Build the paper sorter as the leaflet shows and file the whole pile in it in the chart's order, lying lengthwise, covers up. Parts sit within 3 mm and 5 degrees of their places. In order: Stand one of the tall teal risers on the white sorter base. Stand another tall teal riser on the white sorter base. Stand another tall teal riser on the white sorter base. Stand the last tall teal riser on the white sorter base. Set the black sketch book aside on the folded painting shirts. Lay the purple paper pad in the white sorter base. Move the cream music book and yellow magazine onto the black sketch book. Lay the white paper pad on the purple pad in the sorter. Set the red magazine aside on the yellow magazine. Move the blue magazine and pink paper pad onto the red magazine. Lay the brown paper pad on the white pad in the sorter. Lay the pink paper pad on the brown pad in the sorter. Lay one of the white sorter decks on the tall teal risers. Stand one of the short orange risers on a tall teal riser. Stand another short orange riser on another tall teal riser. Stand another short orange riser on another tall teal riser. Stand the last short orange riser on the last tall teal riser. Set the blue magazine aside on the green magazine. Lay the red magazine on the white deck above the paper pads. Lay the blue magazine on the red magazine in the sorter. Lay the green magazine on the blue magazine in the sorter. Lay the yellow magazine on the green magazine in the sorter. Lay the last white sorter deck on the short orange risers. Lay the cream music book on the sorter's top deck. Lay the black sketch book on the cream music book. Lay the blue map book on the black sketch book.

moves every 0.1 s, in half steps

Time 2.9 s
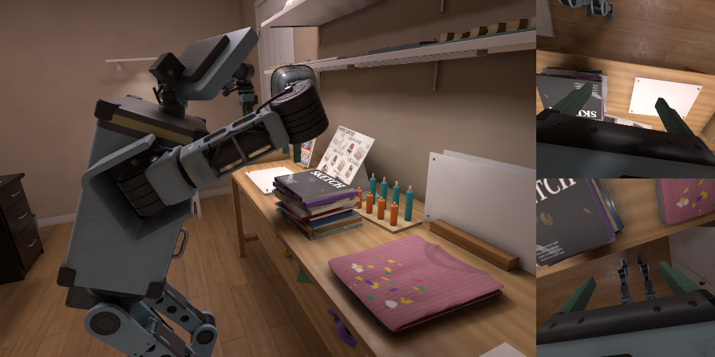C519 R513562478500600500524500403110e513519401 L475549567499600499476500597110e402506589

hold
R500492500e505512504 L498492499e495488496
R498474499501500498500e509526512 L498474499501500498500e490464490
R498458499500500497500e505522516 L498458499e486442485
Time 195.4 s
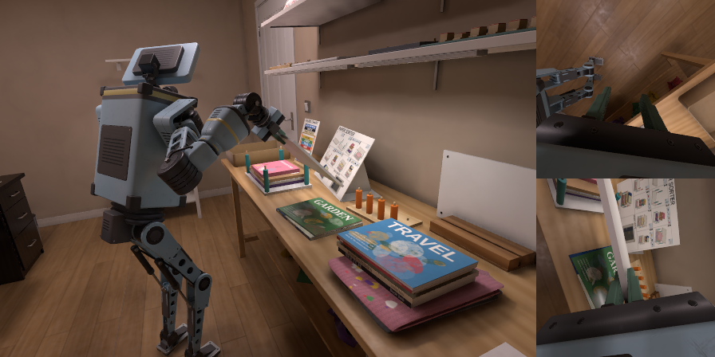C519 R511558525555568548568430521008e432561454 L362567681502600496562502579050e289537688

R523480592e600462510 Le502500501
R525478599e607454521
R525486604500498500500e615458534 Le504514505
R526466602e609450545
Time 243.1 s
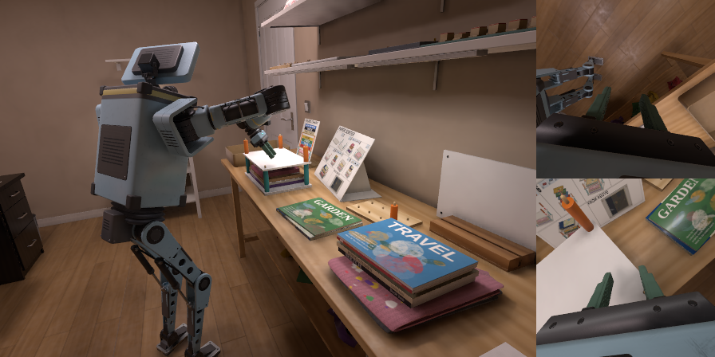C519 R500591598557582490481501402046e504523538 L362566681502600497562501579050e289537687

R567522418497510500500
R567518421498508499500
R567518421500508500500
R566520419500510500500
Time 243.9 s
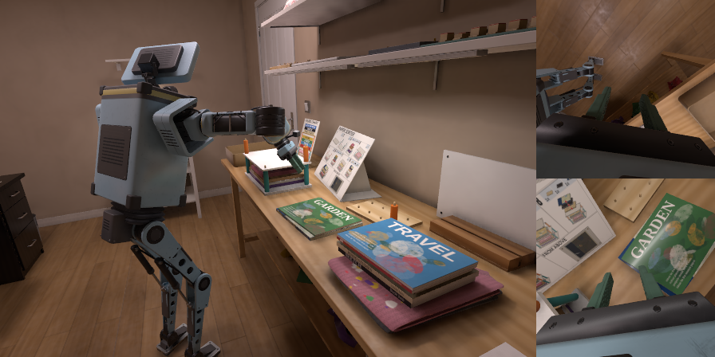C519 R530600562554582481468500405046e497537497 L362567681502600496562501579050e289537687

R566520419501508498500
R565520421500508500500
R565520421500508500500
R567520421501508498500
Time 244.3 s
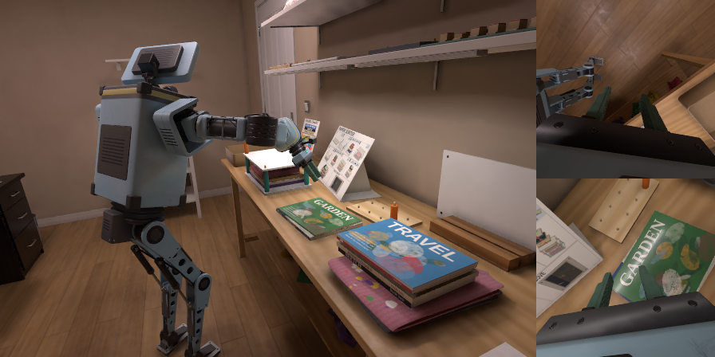C519 R543604546553582479463500407046e490541485 L362567681502600496562501579050e289537687

R566520419501506498500
R565520421500506500500
R563522420500506500500e485512486
R565522421501506498500e488514489
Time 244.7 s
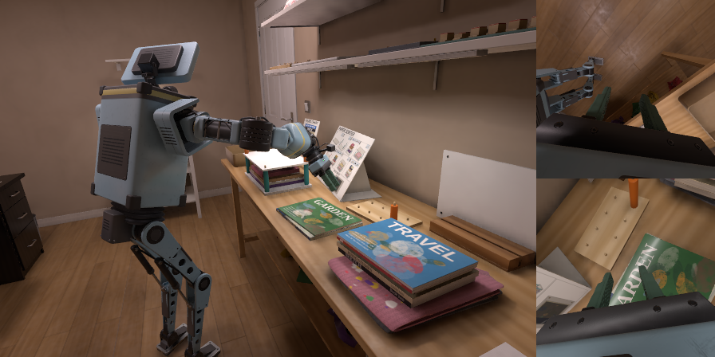C519 R559609526552582476458500409046e486543480 L362567681502600496562501579050e289537687

R566524422
R568524423
R567524425
R570526430
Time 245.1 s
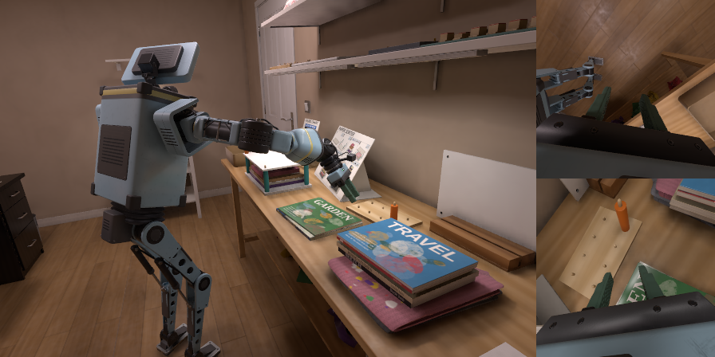C519 R572614511552582475456500410046e486544480 L362567681502600496562501579050e289537687

R567528441
R563526453
R550520470
R535516484
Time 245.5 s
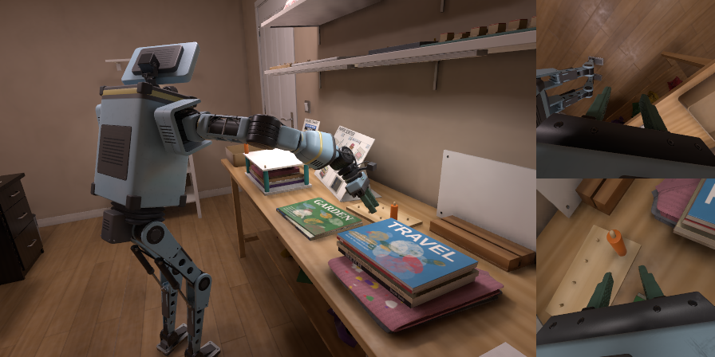C519 R586620498552582475457500410046e493542489 L362567681502600496562501579050e289537687

R518510493
R506504499
hold
hold
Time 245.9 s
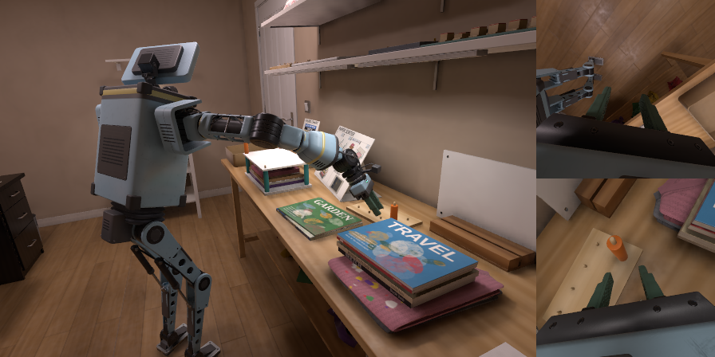C519 R590622497552582475457500410046e495542492 L362567681502600496562502579050e289537687

hold
hold
R517498498
R533496492
R542500487
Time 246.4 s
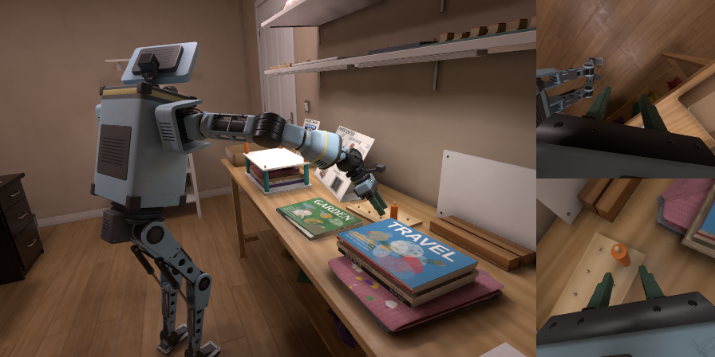C519 R594621496551582475457500410046e497542496 L362567681502600496562501579050e289537687

R543504482e520530553
R539506484500500497500e517538553
R529508484e514538551
R519500494
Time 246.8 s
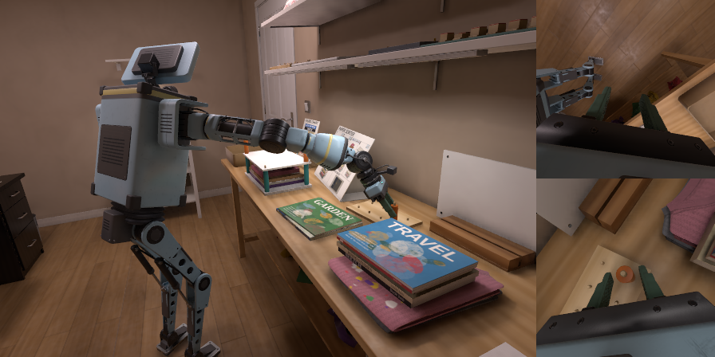C519 R602623492552582475457500410046e501549508 L362567681502600496562502579050e289537687

hold
R501498498
R498500499500500500460
R500500500500500500460
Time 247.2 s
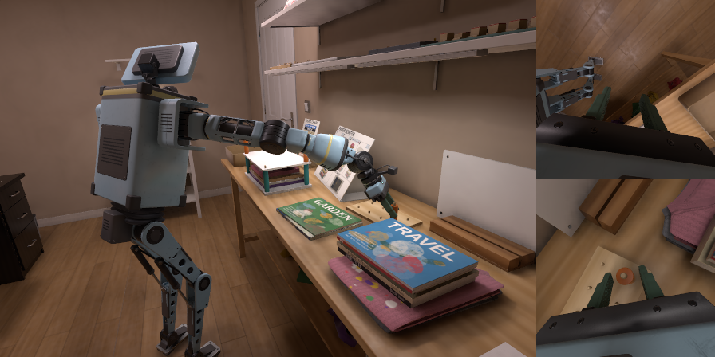C519 R602623492552582475457500410039e501551509 L362567681502600496562501579050e289537688

R500500500500500500460
R500502500500500500468
hold
hold
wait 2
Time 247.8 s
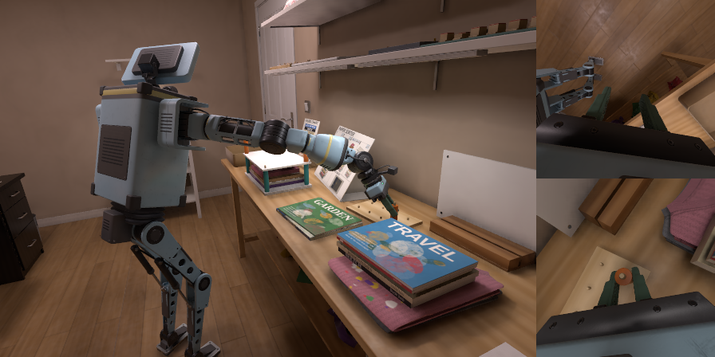C519 R602623492552582475456500410023e501551509 L362567681502600496562502579050e289537688

R500484500
R499470502
R488466509
R474470518
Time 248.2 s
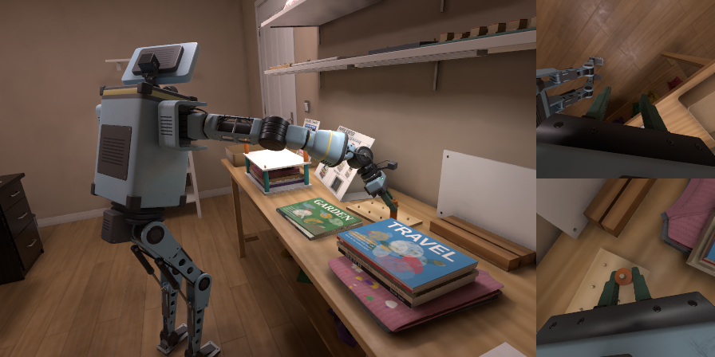C519 R601618493552582475457500410023e500546504 L362567681502600496562502579050e289537687

R459474532502500501500
R448476543500500503500
R439476554
R430474563
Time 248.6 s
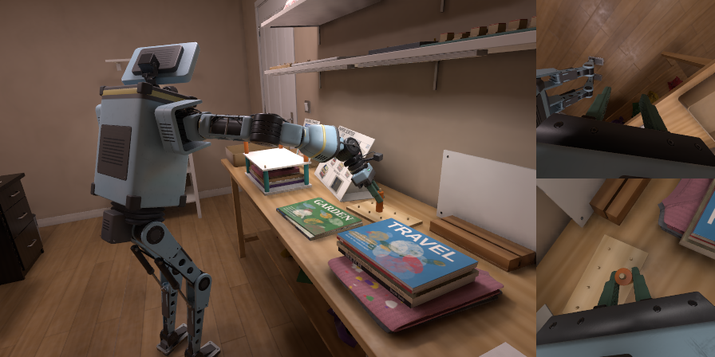C519 R590612502552582475457500410023e494541490 L362567681502600496562502579050e289537687

R423472565
R422474567
R424476568
R424476568499500502500
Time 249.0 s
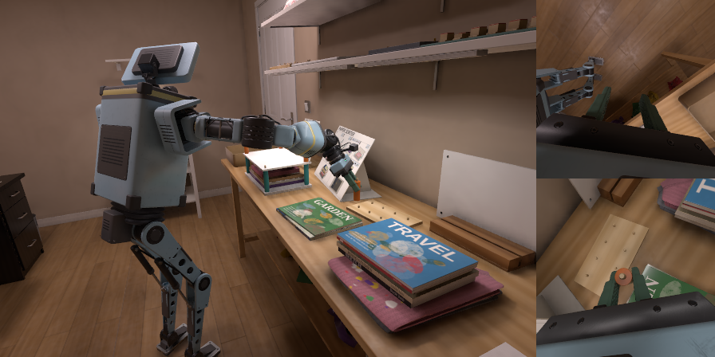C519 R574605517553581475457501410023e488542482 L362567681502600496562502579050e289537688

R422476567
R423478569
R423478569
R423478569
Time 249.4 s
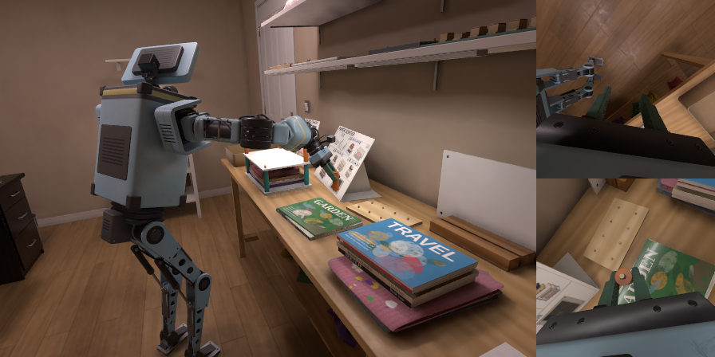C519 R557600532553581475457501410023e487541481 L362567681502600496562502579050e289537688

R422478567
R422480567
R423480569498500503500
R423478572
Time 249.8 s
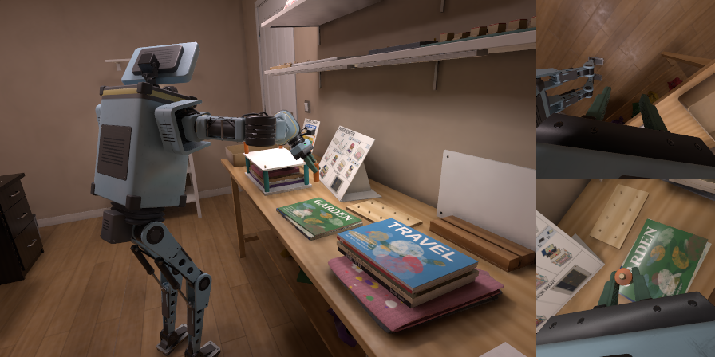C519 R540594547553581475457501410023e491540486 L362567681502600496562502579050e289537688

R424478571e533486550
R423478569e535478559
R423478569499498502500e534474568
R425478569e532474577
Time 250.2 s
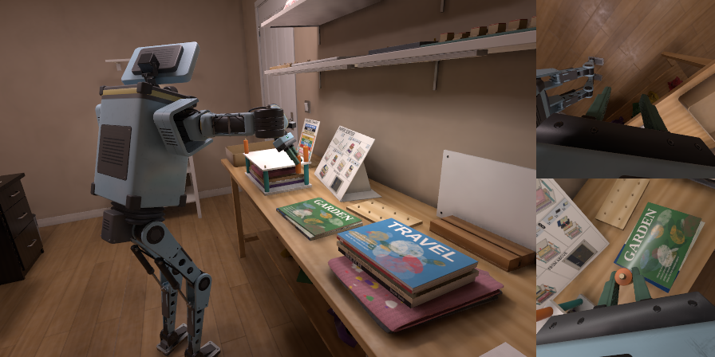C519 R525590560553581475457501410023e498536499 L362567681502600496562502579050e289537688

R424476571
R424476571
R424478571
R424478571e512460607
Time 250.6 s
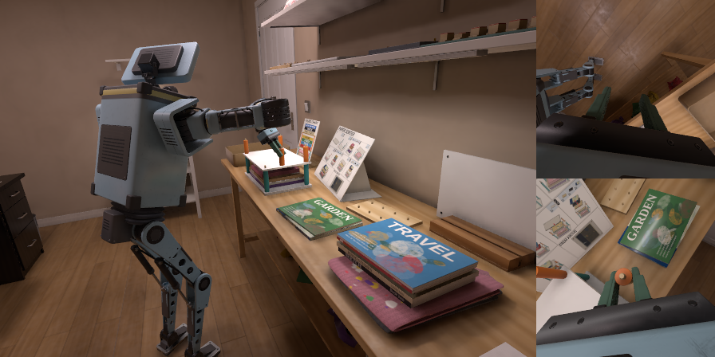C519 R507584577552582476457500410023e504530519 L362567681502600496562502579050e289537687

R428482569e500436610
R433484565500500500500e488426606
R444494551e485444584
R460504537e486468562
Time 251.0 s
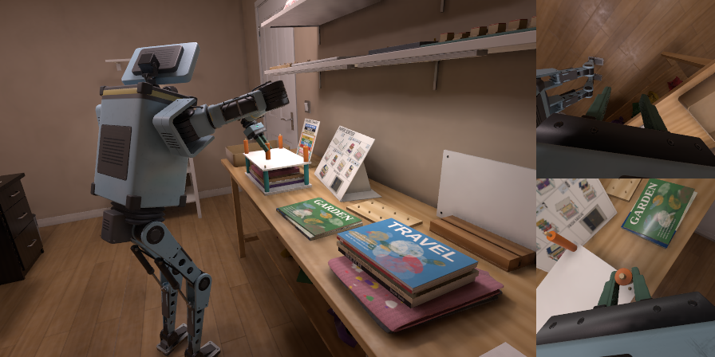C519 R492581591553581475457500409023e502517541 L362567681502600496562501579050e289537687

R479518522e488480543
R493526510e493490522
R499518502e498504509
R500508500500500500500e500502503
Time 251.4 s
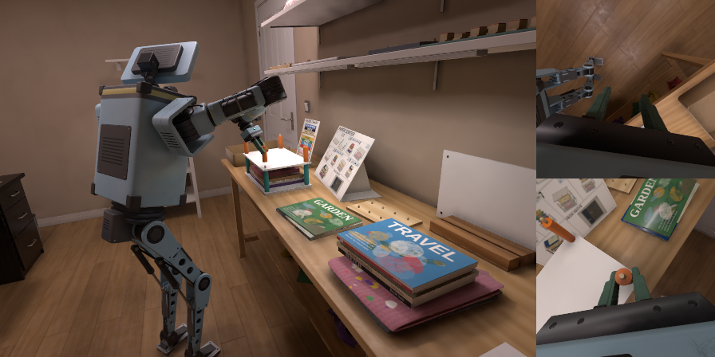C519 R489585594552582476457500410023e501514547 L362566681502600497562501579050e289537687

Re502506501
hold
hold
hold
